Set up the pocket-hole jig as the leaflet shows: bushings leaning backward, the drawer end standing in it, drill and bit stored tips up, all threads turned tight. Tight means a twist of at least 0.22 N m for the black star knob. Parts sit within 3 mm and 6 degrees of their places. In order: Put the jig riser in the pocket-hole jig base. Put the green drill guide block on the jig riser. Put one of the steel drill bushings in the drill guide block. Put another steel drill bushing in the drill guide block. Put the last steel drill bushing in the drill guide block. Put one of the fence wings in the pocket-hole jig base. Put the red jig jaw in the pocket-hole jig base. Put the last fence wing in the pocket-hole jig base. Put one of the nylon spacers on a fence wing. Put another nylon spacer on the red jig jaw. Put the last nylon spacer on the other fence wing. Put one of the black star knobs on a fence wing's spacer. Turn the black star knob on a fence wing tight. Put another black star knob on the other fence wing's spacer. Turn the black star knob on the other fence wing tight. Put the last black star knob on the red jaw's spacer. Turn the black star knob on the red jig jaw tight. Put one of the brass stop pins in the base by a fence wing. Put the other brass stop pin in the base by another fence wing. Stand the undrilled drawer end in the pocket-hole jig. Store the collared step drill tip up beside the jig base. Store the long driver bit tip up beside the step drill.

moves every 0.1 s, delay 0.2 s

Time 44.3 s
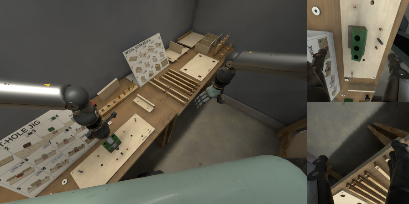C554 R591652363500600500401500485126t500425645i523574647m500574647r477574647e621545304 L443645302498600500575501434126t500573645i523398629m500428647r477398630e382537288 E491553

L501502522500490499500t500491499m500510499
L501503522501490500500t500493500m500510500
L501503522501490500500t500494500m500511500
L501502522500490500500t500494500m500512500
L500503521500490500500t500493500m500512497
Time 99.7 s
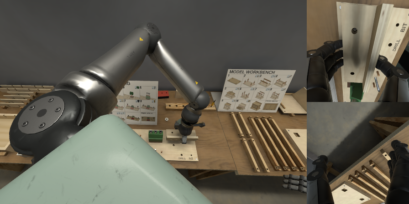C553 R660652245500600500426500567126t500425645i523574647m500574647r477574647e634545184 L540662315499600501497501400054t500537645i523465647m500465647r477465647e495546353 E542553

L499504500
L499504500501500500500
L498504500
L498504500
L498504500
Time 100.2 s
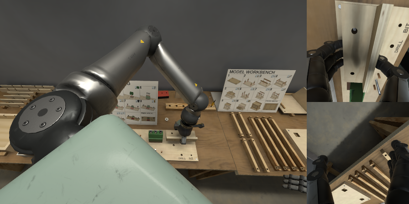C553 R660652245500600500426500567126t500425645i523574647m500574647r477574647e634545184 L540664315499600501497501400054t500537645i523465647m500465647r477465647e496548353 E542553

L499504500
L499503500
L499503499
L499504499
L499504500
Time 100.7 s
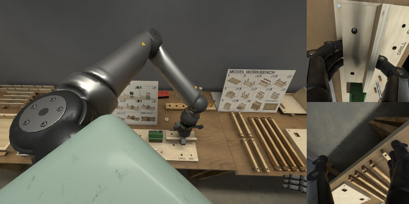C553 R660652245500600500426500567126t500425645i523574647m500574647r477574647e634545184 L540667315499600502497502400054t500537645i523465647m500465647r477465647e496550352 E542553

L498504500
L498504500
L499504500
L499504500
L499504500
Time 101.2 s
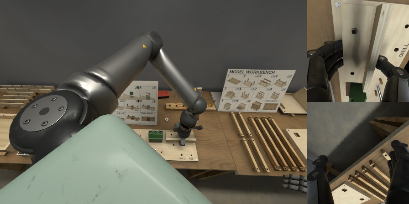C553 R660652245500600500426500567126t500425645i523574647m500574647r477574647e634545184 L540670315499600502497501400054t500537645i523465647m500465647r477465647e497552352 E542553

L498504500
L498504500
L498504500
L499504499
L499503499
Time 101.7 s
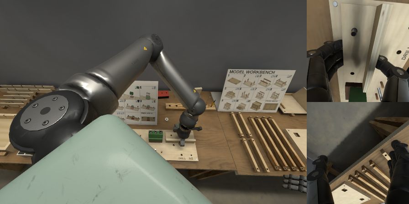C553 R660652245500600500426500567126t500425645i523574647m500574647r477574647e634545184 L540673315499600502497502400054t500537645i523465647m500465647r477465647e497554352 E542553

hold
L499499500
hold
hold
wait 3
Lt500489498i500507499m500507499r500507499
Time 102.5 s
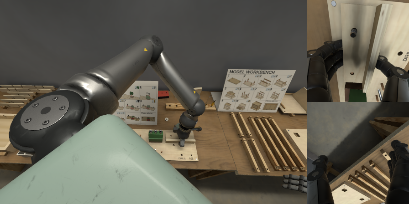C553 R660652245500600500426500567126t500425645i523574647m500574647r477574647e634545185 L540674315499600501497501400056t500538645i523465647m500465647r477465647e497555352 E542553

Lt500501500i500501500m500501500r500501500
Li500499500m500499500r500499500
hold
Lt500499500i500499500m500499500r500499500
Lt500501500i500498500m500498500r500498500
Lt500504500i500495500m500494500r500495500
Lt500509500i500492500m500492500r500492500
Lt500512500i500489500m500490500r500489500
Lt500512500i500488500m500489500r500489500
Lt500512500i500488500m500488500r500488500
Lt500512500i500488500m500488500r500488500
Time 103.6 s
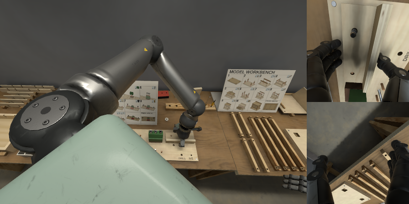C553 R660652245500600500426500567126t500425645i523574647m500574647r477574647e634545184 L540674315499600502497502400071t500545645i523456647m500456647r477456647e497555352 E542553

Lt500513500i500488500m500488500r500488500
Lt500512500i500488500m500488500r500488500
Lt500509500
Lt500507499m500495499
Lt500504500
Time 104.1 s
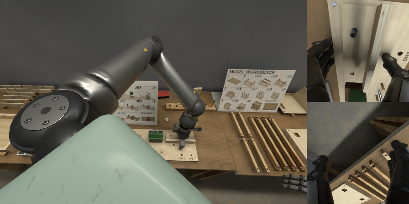C553 R660652245500600500426500567126t500425645i523574647m500574647r477574647e634545184 L540674315499600502497502400106t500562645i523438647m500439647r477439647e497555352 E542553

Lt500501500
hold
hold
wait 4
L498490500
L498475500
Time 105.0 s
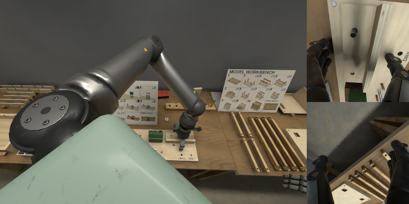C553 R660652245500600500426500567126t500425645i523574647m500574647r477574647e634545184 L540674315499600502497502400116t500568645i523434647m500434646r477434647e497555352 E542553

L498468502500494500500
L499471507500483499500
L498481512500475499500
L498490516500471500500
L498494519500468500500
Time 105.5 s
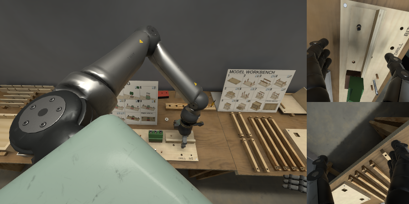C553 R660652245500600500426500567126t500425645i523574647m500574647r477574647e634545185 L540662316500600502509502400116t500567645i523434647m500434646r477434647e493548354 E542553

L498495518500469500500
L498495517500469499500
L498495518500468499500e488499504
L497496519500468500500
L497496518500469500500
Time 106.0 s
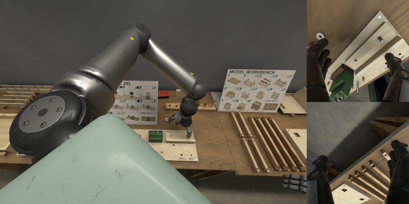C553 R660652245500600500426500567126t500425645i523574647m500574647r477574647e634545184 L539658327500600502568501426116t500567645i523434647m500434646r477434647e484548357 E542553

L497496517500469499500
L498494517500469499500
L498495518500468500500
L498495518500468500500
L497496518500468499500
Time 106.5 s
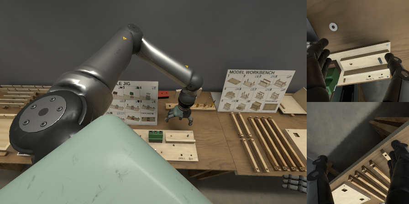C553 R660652245500600500426500567126t500425645i523574647m500574647r477574647e634545185 L539657335499600501596501472116t500567645i523434647m500434646r477434647e479549358 E542553

L498496518500468499500
L497496518500469500500e496499501
L498495518500469500500
L498496518501469500500
L498497517500468500500
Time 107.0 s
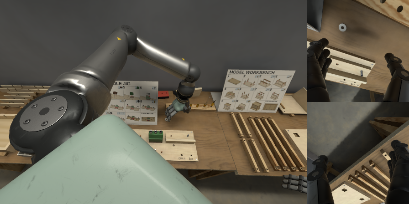C553 R660652245500600500426500567126t500425645i523574647m500574647r477574647e634545184 L538654345499600501595500532116t500567645i523434647m500434646r477434647e475550359 E542553

L498497518500468499500
L498497519500469499500
L497498518500469500500
L498499518500468500500
L498499518500468500500
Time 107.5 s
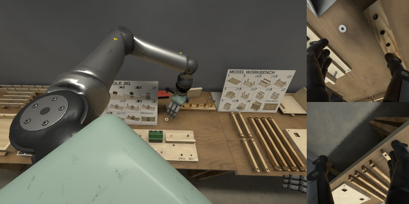C553 R660652245500600500426500567126t500425645i523574647m500574647r477574647e634545184 L538653356499600501559500581116t500567645i523434647m500434646r477434647e471552360 E542553

L497500517500469500500
L496501518500468500500e499502499
L495501518500469499500
L495500518501468499500
L493501517500468500500
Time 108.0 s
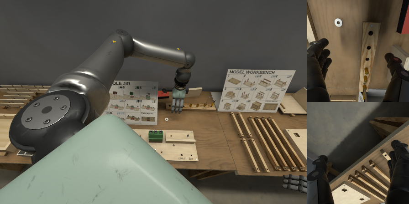C553 R660652245500600500426500567126t500425645i523574647m500574647r477574647e634545184 L537653366499600500502500600116t500567645i523434647m500434646r477434647e470554360 E542553

L492500517500469500500e500499500
L492501516500469500500e501495500
L492500517500468500500e502495500
L492500516500469500500e501496499
L491500516500468500500
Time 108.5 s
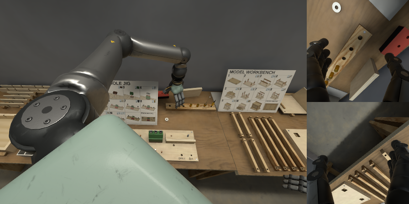C553 R660652245500600500426500567126t500425645i523574647m500574647r477574647e634545184 L534653376499600500444500583116t500567645i523434647m500434646r477434647e468554360 E542553

L491501516500468499500
L490501516500469499500
L490501517500468500500
L490500517500469500500
L489501518500470500500e501503499
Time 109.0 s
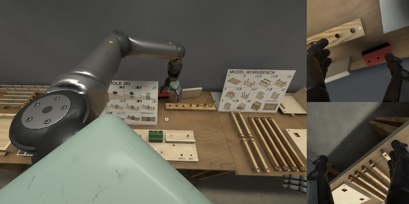C553 R660652245500600500426500567126t500425645i523574647m500574647r477574647e634545184 L529654385500600499407500537116t500567645i523434647m500434646r477434647e466555360 E542553

L491500515500477500500
L495500507500489500500
hold
hold
hold
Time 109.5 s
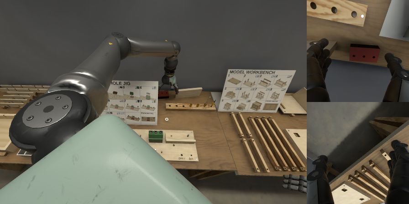C553 R660652245500600500426500567126t500425645i523574647m500574647r477574647e634545184 L525655393500600499400500492116t500567645i523434647m500434646r477434647e466557360 E542553

hold
L499499499
hold
L500499499
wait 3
L487508521
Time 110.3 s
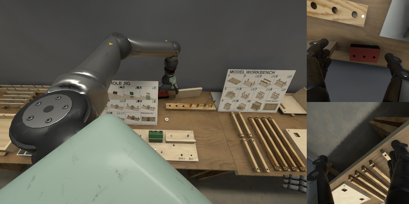C553 R660652245500600500426500567126t500425645i523574647m500574647r477574647e634545184 L526655393500600499400500493116t500567645i523434647m500434646r477434647e466557360 E542553

L477518540
L482528530
L492532512
L498520501
L499505498
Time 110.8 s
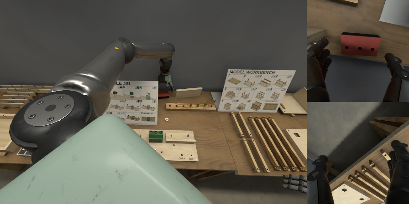C553 R660652245500600500426500567126t500425645i523574647m500574647r477574647e634545184 L519664404500600498400500493116t500567645i523434647m500434646r477434647e470561359 E542553

L499499498
hold
L498501499
L497508499501500500500
L495515498502500500500
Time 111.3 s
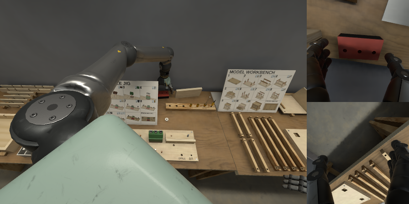C553 R660652245500600500426500567126t500425645i523574647m500574647r477574647e634545184 L519668405500600499400500493116t500567645i523434647m500434646r477434647e471564359 E542553

L495519497502500500500
L498518498
L499511499
hold
hold
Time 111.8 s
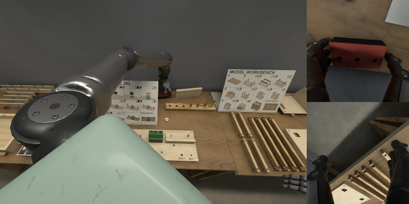C553 R660652245500600500426500567126t500425645i523574647m500574647r477574647e634545184 L518676404500600501400500493116t500567645i523434647m500434646r477434647e471568357 E542553

hold
Lt500498500i500501500m500502501r500501500
Lt500495500i500504500m500506501r500504500
Lm500506500
Li500504500r500504500
Lt500498500i500503500m500504500r500503500
Lt500498500i500504500m500505500r500503500
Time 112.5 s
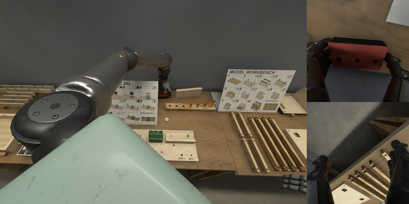C553 R660652245500600500426500567126t500425645i523574647m500574647r477574647e634545184 L518677404500600501400500493108t500564645i523437647m500438647r477437647e471569357 E542553

L499499498r500503500
Lt500497500i500504500m500499500r500504500
Lt500502500i500504500m500498500
L499499499r500504500
Lt500496501i500501500m500503500r500501500
Lt500484502i500504501m500508501r500504501
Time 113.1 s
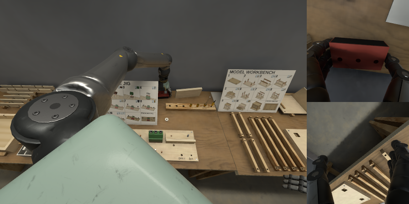C553 R660652245500600500426500567126t500425645i523574647m500574647r477574647e634545184 L518677404500600501400500493103t500562645i523442647m500441647r477442647e471569357 E542553

Lt500475501i500508501m500513501r500508501
Lt500475500i500511501m500512501r500511501
Lt500476500i500513501m500514501r500513501
hold
hold
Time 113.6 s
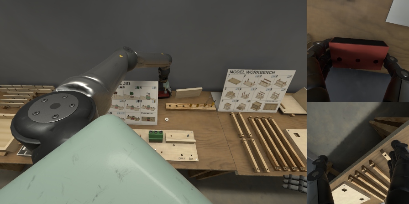C553 R660652245500600500426500567126t500425645i523574647m500574647r477574647e634545184 L518677404500600501400500493098t500559646i523443647m500443647r477443647e471569357 E542553

L500489497
L501479493
L507472478e487482505
L512470460
L516468450
L517469448500501500500
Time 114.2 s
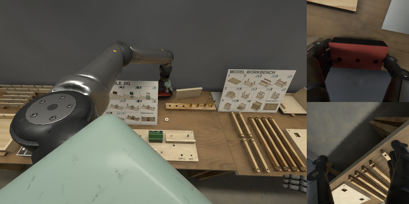C553 R660651244500600500426500567126t500425645i523574647m500574647r477574647e634545184 L520668397500600501400500493098t500559646i523443647m500443647r477443647e467564358 E542553

L514475457500505501500
L511480467499511501500
L507487477499516500500
L504491484499520500500e506491501
L501493488499522501500e509485501
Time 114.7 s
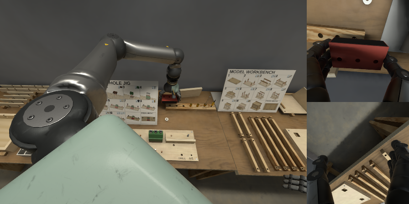C553 R660651245500600500426500567126t500425645i523574647m500574647r477574647e634545184 L528654375500600502400500505098t500559646i523443647m500443647r477443647e461558360 E542553

L502492488500522501500e508484500
L503492487500523500500
L502492487499523500500
L502493487499522501500
L502493487500522501500
